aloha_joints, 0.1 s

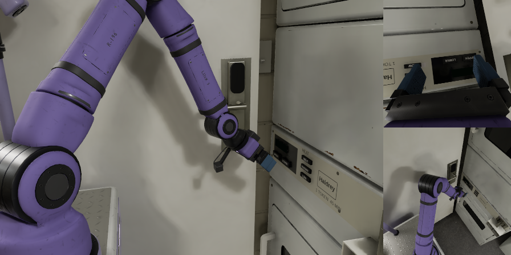R joints -48 37 -18 122 17 -22 6, 783 234 1002, 70 16 -70, -22 98 1, 94. Camera 405 -599 1373, 19 94 -28, 98 -21 -3
[-0.836, 0.654, -0.317, 2.131, 0.303, -0.382, 0.109, 1.00]

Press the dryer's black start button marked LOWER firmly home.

[-0.849, 0.629, -0.324, 2.164, 0.310, -0.389, 0.105, 1.00]
